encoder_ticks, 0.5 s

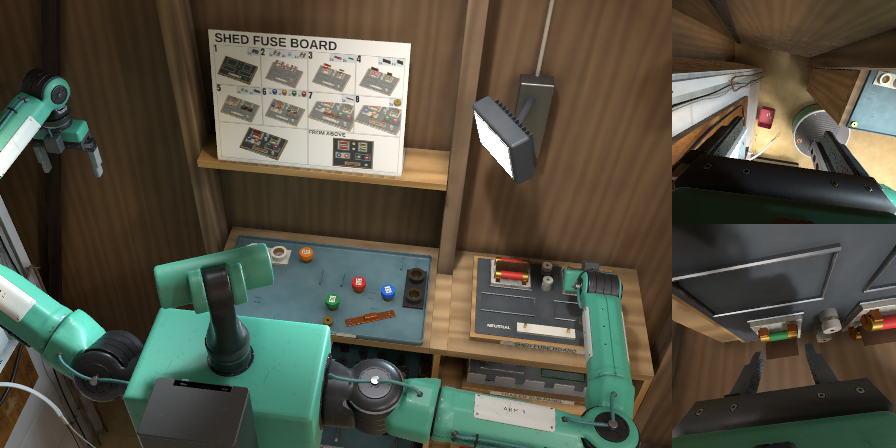R joints 99 97 -101 95 -90 37 -3, 570 -686 78, 77 -1 -64, 0 100 -2, 58. L joints 150 63 -123 89 115 -112 24, 499 476 342, 0 0 -100, 0 -100 0, 110. Torso joints 497. Base. Camera -673 -312 1387, 71 12 -69, 15 -99 -2
3178,3157,894,3132,1023,2474,2014,58,3753,2761,652,3063,3358,770,2320,110,497,0,0,2048

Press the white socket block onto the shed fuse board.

3144,3122,970,3324,845,2640,2035,53,3752,2761,652,3063,3358,770,2320,110,497,0,0,2048
